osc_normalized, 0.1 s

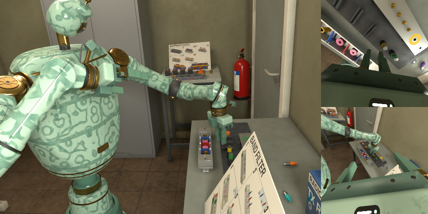R 378 -51 1276, 25 90 -36, 90 -8 42, 110. L 494 333 935, 3 5 -100, 84 -55 0, 22. Camera 879 -628 1469, -54 77 -34, 83 54 -10

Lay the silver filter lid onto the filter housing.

[0.000, 0.000, 0.000, 0.000, 0.000, 0.000, -1.00, 0.050, 0.037, 0.002, -0.059, 0.024, 0.115, 0.60]
